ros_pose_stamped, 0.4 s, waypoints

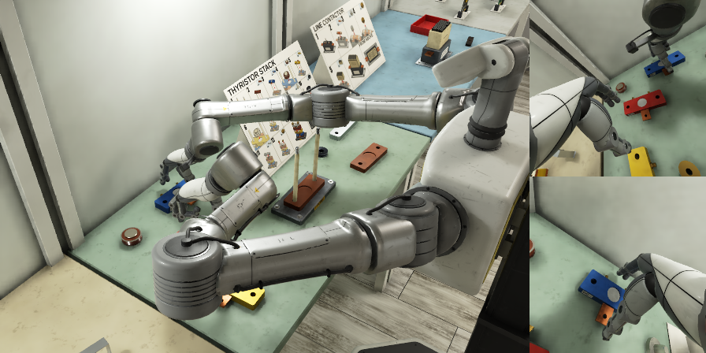R 784 110 46, 0 0 -100, 100 -2 0, 104, tips 9 -10 133, 26 112 135, 7 113 135, -11 44 72. L 562 261 153, 0 0 -100, -97 -25 0, 82, tips 11 -2 134, 25 -100 136, 7 -100 136, -11 -44 71. Base. Camera -81 903 987, 46 -64 -62, -81 -58 0
right_pose: {position: {x: 0.7839, y: 0.1105, z: 0.0461}, orientation: {x: 0.713, y: 0.701, z: 0.000, w: 0.001}}
right_gripper: {position: 0.1037}
right_thumb: {thumb_x: 0.0087, thumb_y: -0.0101, thumb_z: 0.1330}
right_index: {index_x: 0.0259, index_y: 0.1123, index_z: 0.1349}
right_middle: {middle_x: 0.0065, middle_y: 0.1127, middle_z: 0.1353}
right_ring: {ring_x: -0.0108, ring_y: 0.0437, ring_z: 0.0718}
left_pose: {position: {x: 0.5625, y: 0.2609, z: 0.1531}, orientation: {x: 0.789, y: -0.614, z: 0.000, w: 0.001}}
left_gripper: {position: 0.0820}
left_thumb: {thumb_x: 0.0106, thumb_y: -0.0019, thumb_z: 0.1336}
left_index: {index_x: 0.0255, index_y: -0.0999, index_z: 0.1359}
left_middle: {middle_x: 0.0069, middle_y: -0.1003, middle_z: 0.1356}
left_ring: {ring_x: -0.0109, ring_y: -0.0436, ring_z: 0.0712}
base: {forward: 0.0000, left: 0.0000, turn_left: 0.000}

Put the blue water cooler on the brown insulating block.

right_pose: {position: {x: 0.7831, y: 0.1094, z: 0.0436}, orientation: {x: 0.713, y: 0.701, z: 0.000, w: 0.001}}
right_thumb: {thumb_x: 0.0087, thumb_y: -0.0071, thumb_z: 0.1340}
right_index: {index_x: 0.0258, index_y: 0.1103, index_z: 0.1359}
right_ring: {ring_x: -0.0108, ring_y: 0.0437, ring_z: 0.0717}
left_pose: {position: {x: 0.5624, y: 0.2602, z: 0.1536}, orientation: {x: 0.787, y: -0.617, z: 0.001, w: 0.000}}
left_gripper: {position: 0.0819}
left_thumb: {thumb_x: 0.0110, thumb_y: -0.0019, thumb_z: 0.1336}
left_index: {index_x: 0.0255, index_y: -0.1004, index_z: 0.1359}
left_middle: {middle_x: 0.0069, middle_y: -0.1006, middle_z: 0.1356}
left_ring: {ring_x: -0.0109, ring_y: -0.0436, ring_z: 0.0706}
base: {forward: 0.0000, left: 0.0001, turn_left: -0.001}
